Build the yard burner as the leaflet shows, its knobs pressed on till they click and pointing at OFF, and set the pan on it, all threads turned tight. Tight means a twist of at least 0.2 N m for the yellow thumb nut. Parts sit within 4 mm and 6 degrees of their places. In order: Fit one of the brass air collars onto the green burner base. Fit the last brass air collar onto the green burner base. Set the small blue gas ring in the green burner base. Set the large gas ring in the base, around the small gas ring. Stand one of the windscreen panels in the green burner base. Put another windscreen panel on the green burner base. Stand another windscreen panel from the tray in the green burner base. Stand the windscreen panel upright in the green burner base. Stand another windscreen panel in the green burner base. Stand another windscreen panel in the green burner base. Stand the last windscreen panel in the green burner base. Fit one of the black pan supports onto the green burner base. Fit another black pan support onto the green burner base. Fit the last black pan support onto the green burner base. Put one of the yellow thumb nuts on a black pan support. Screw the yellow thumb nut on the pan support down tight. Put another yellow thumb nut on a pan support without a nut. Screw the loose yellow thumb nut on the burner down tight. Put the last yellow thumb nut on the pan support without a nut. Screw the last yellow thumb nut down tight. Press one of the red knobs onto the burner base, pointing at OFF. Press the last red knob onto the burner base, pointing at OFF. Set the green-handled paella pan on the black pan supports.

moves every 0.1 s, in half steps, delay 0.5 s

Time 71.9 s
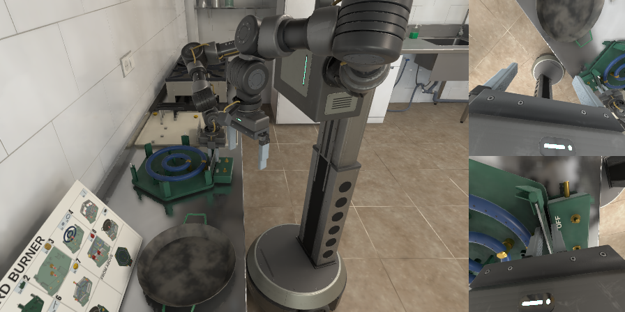C532 R475680525500600500600500492019e456579573 L507602411500600500438500578110e553517373

R470456578e500452588
R458482609500498500500e510468619
R451498629500498500500e521480633
R453506633
R456508635500498500500
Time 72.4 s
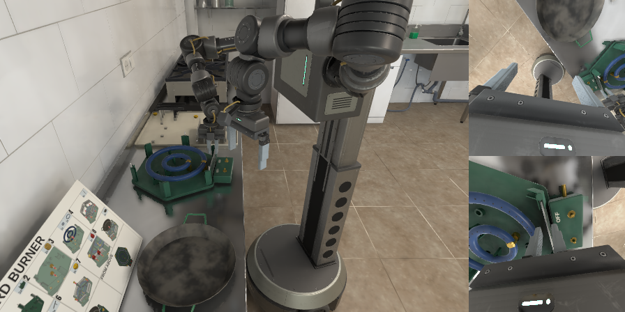C532 R474669527500600500600500492023e455572575 L507602411500600500438500578110e553517373

R467508634500496500500
R485510637e560492622
R507510639502496501500
R531512637
R551512630500496500500e600518620
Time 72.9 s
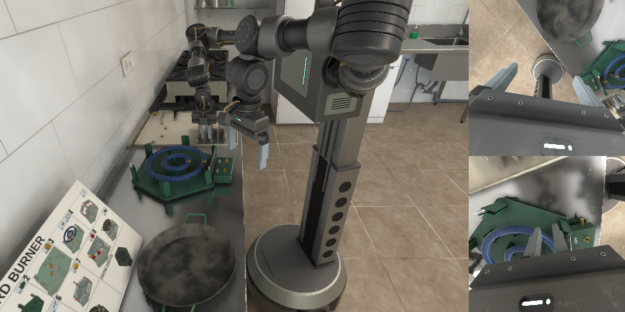C532 R463666554500600499600500494023e458564602 L507602412500600500438500578110e553518373

R567512620500496500500
R572510603
R569508581500498500500
R558506560
R543506543
